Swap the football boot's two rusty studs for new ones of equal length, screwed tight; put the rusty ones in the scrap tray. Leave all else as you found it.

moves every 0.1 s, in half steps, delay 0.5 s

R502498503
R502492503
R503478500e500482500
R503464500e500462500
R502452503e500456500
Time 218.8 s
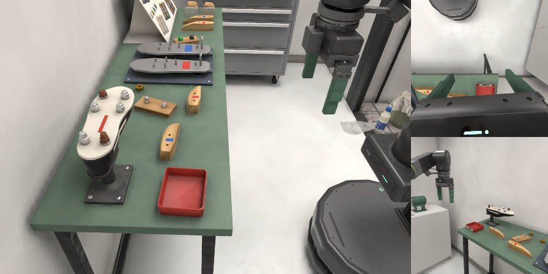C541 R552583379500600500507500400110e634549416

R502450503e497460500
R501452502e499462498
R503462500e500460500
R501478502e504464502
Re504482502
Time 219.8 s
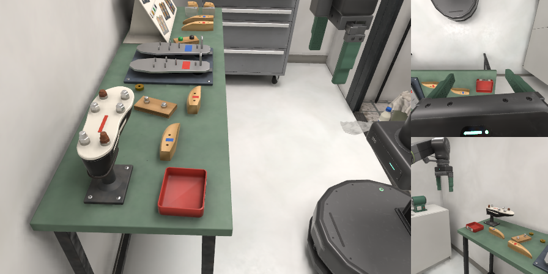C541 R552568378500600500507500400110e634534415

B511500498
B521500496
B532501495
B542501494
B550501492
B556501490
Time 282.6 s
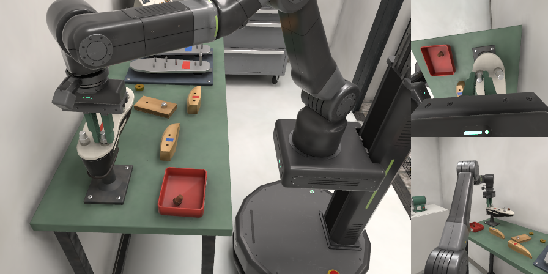C541 R449610375500600500402500517015e535541410

R501498502500492500500
R503498500500452500500
R503498500500408500500
R501498502500388500500
R501498502500386500500
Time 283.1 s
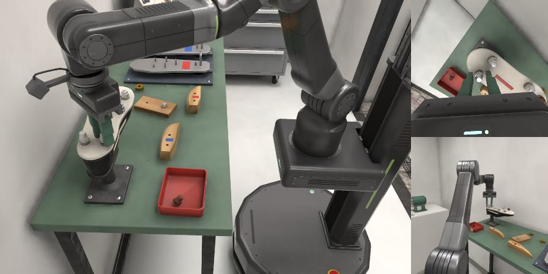C541 R449611375500600500430500571026e535541410

R502498503500386500500
R504498502500386500500
R501498502500386500500
R501498502498386501500
R501498502498386501500
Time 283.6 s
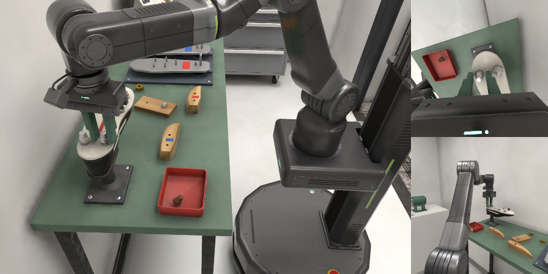C541 R449611375500600500401500510026e535542410

R504498502500386500500
R503498500500386500500
R501498502500386500500
R502498503501388502500
R502498503501388502500
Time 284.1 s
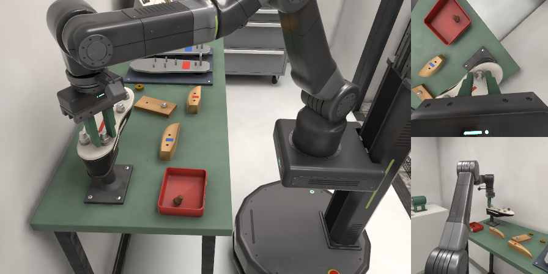C541 R449611375500600500436500423026e535541410

R503498500500386500500
R501498502500386500500
R501498502500386500500
R502498503500386500500
R502498503500386500500
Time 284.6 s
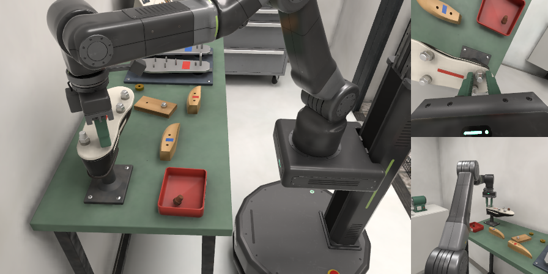C541 R449611375500600500548500412026e535541410

R501498502500386500500
R503498500500386500500
R503498500498386501500
R502498503498386501500
R502498503501394502473
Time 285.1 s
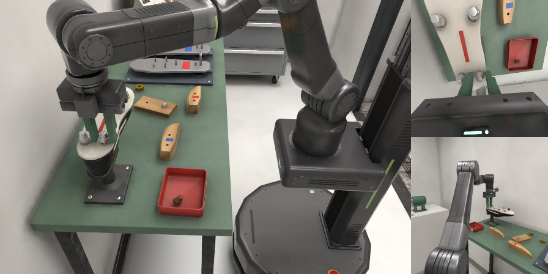C541 R449611375500600500600500492026e535541410

R501498502501434502500
hold
hold
hold
hold
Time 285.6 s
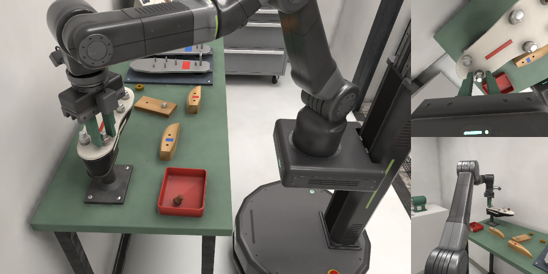C541 R449611375500600500544500590026e535541410

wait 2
R502498503500548500500
R502498503500596500500
R502498503500612500500
R501498502500614500500
R501498502498614501500
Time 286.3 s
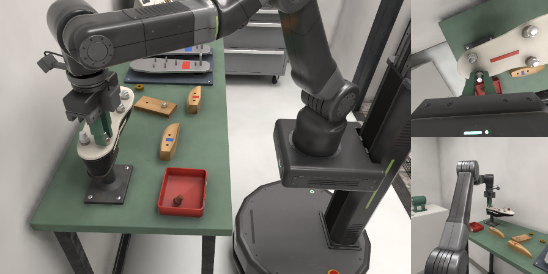C541 R449611375500600500527500596015e535541410

R501498502498614501500
R501498502500614500500
R501498502500614500500
R501498502498614501500
R501498502498614501500
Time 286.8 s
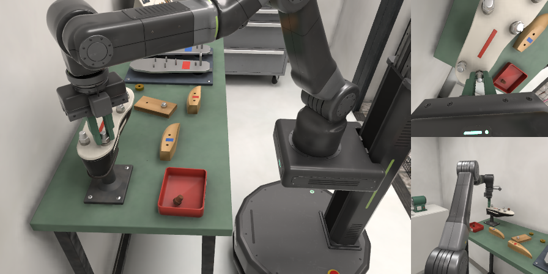C541 R449611375500600500582500558015e535542410

R501498502500614500500
R501498502500614500500
R501498502498614501500
R501498502498614501500
R501498502500614500500
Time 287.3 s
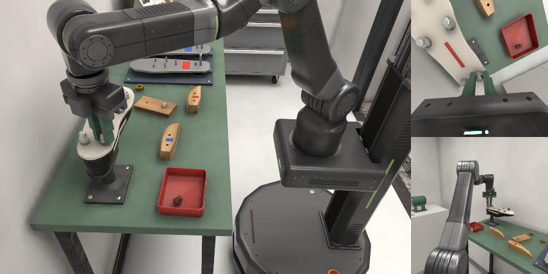C541 R450611375500600500583500445015e535541410

R501498502500614500500
R501498502498614501500
R501498502498614501500
R502498503500614500500
R502498503500614500500
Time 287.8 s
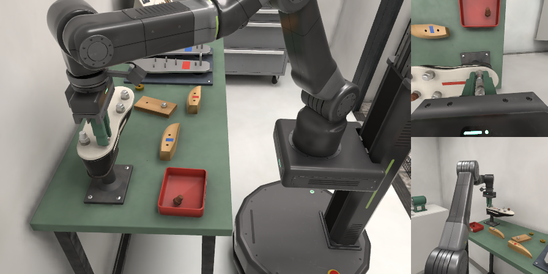C541 R450611375500600500489500401015e535541410

R502498503500614500500
R502498503500614500500
R502498503500614500500
R502498503500606500511
R502498503500564500500
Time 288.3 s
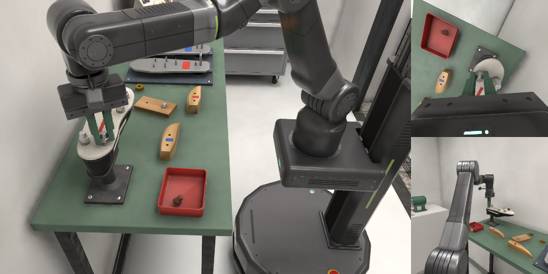C541 R449611375500600500407500464015e535542410

R502498503500522500500
hold
hold
hold
R503498500500492500500
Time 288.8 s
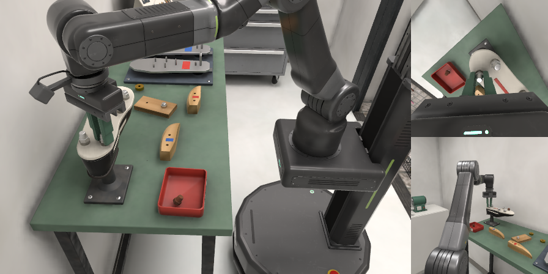C541 R449611375500600500423500564015e535541410

R503498500500454500500
R501498502500412500500
R501498502500394500500
R501498502500390500500
R502498503500390500500
